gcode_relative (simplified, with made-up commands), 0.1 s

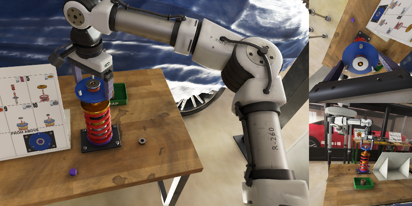R 795 123 1007, 0 1 -100, 81 59 1, 100. Camera 320 185 1446, 60 -34 -73, -40 -91 10

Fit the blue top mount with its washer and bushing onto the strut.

G91 G1 X-0.5 Y-0.1 Z-5.5 A0.0 B0.0 C0.0 S86.0
